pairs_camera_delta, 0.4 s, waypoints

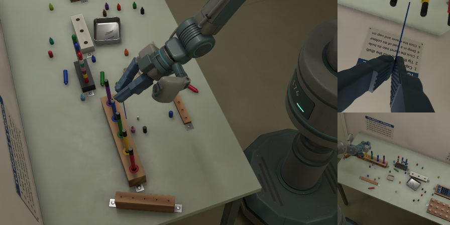R -126 -44 1153, -77 56 31, 35 78 -53, 2. Base. Camera 1217, -1 -55 -83

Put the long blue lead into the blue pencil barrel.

position x=-46 y=-66 z=+40 rotation rx=+0.2 ry=+0.0 rz=+0.2 grip=-2 | base forward=+0 left=+0 turn_left=+0.0
